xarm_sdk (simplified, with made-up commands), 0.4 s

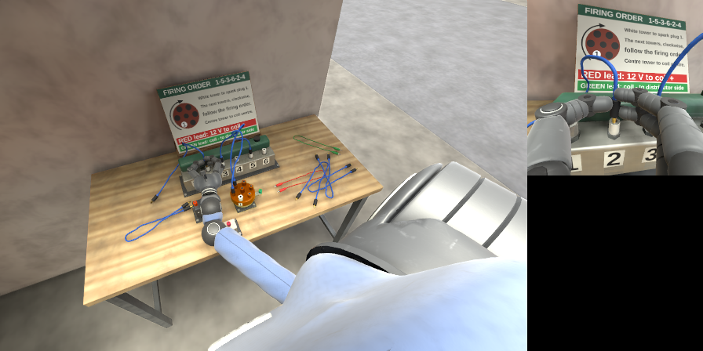R 838 -294 152, 91 -41 -2, -41 -91 1, 4, tips 0 -15 157, 15 7 160, -15 16 160. Base. Head -38 50. Camera 115 -52 900, 50 -40 -77, -62 -78 0
arm.set_servo_cartesian([837.5, -294.4, 152.3, 151.9, -88.4, 4.1])
arm.set_gripper_position(21)
arm.move_thumb(0.0, -14.9, 156.7)
arm.move_index(15.2, 7.3, 160.2)
arm.move_middle(-15.2, 15.7, 160.1)
base.move(0.0, 0.0, 0.0)
head.move(-38.3, 49.8)

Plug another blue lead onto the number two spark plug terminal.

arm.set_servo_cartesian([838.9, -295.8, 147.7, 154.2, -88.3, 1.8])
arm.set_gripper_position(0)
arm.move_thumb(0.0, 0.6, 147.5)
arm.move_index(15.2, -6.3, 151.5)
arm.move_middle(-15.2, 0.7, 152.7)
